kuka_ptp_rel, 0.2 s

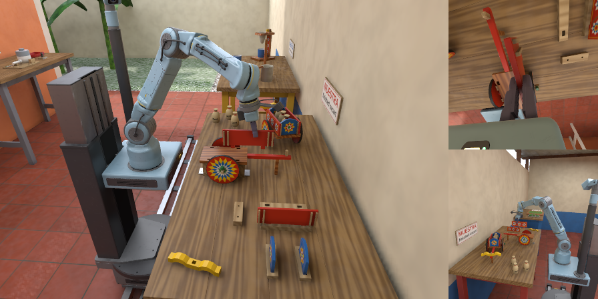R joints -1 25 -40 88 5 74 115, 550 -223 210, 22 0 -98, 0 -100 0, 7. Torso joints 434. Base. Camera 523 -1085 637, -8 86 -50, 100 8 -1

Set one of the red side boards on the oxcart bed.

PTP_REL {A1 -7.80, A2 -7.38, A3 -2.00, A4 9.26, A5 -3.13, A6 -4.73, A7 6.51}
GRIP(0.2)
